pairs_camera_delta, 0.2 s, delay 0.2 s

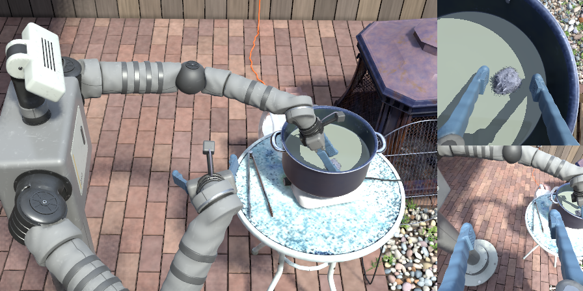R -30 57 1397, -11 -23 97, 96 -27 5, 124. L 361 51 1894, 51 62 59, -5 71 -70, 71. Camera 1578, 0 -70 -71

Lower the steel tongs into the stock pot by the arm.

L: position x=-2 y=-13 z=-13 grip=-1
